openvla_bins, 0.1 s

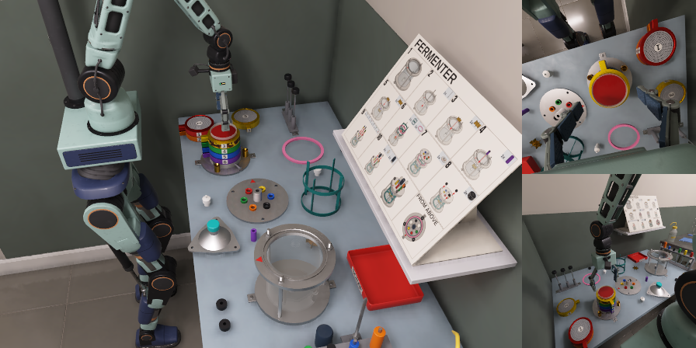R -125 -188 1533, 0 75 66, -19 -65 74, 115. Base. Camera 1065, 0 -75 -67

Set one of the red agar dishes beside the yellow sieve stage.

128 130 130 129 128 128 213 128 128 128
